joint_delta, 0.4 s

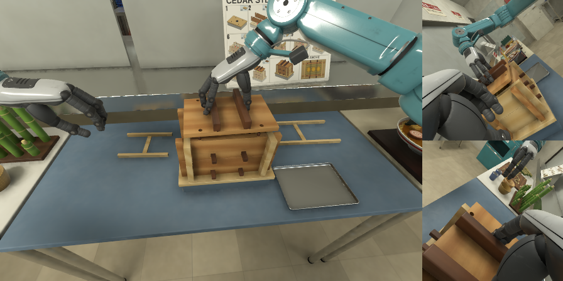R joints 107 30 -81 76 118 -75 -43, 549 -81 245, 0 1 -100, 0 100 1, 85, tips 15 -5 124, 23 98 127, 6 92 125. L joints 89 68 -65 101 134 -63 -52, 484 214 256, 7 -40 -91, -17 90 -40, 23, tips 15 -28 125, 24 -66 125, 6 -66 125. Torso joints 242. Base. Head -5 45. Camera 176 -8 499, 71 -7 -70, -9 -100 0

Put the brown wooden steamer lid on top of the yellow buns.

R490502499507493509500485t501520503i500495501m500492500 L500500500500500500500501t500500500i500500500m500500500 E500500
